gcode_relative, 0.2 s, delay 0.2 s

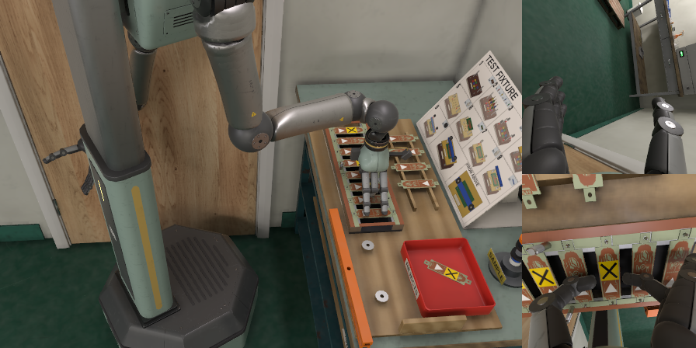R 427 -364 818, -2 -3 -100, -46 -88 4, 35, tips 0 -27 128, 23 103 129, 0 26 131, -23 103 129. L -218 254 655, -87 -17 -47, -50 39 77, 126, tips 0 76 145, 23 -74 147, 0 -74 147, -23 -74 147. Base. Camera -353 -1021 1845, 39 58 -71, 85 -53 3

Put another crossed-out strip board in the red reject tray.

T1 G91 G1 X0.0 Y0.0 Z0.0 A0.0 B0.0 C0.0 S25.6
T1 M100 (thumb) 0.0 4.7 -0.2
T1 M100 (middle) 0.0 -3.2 0.0
